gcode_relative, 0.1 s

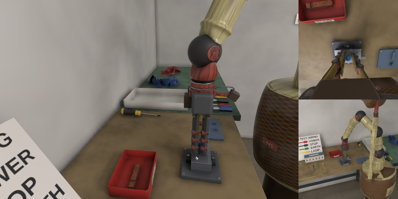R 502 21 72, 0 0 -100, -46 -89 0, 24. Camera 753 448 412, -22 -91 -36, -97 25 -4

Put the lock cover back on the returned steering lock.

G91 G1 X0.0 Y0.0 Z0.0 A0.0 B0.0 C0.0 S34.1
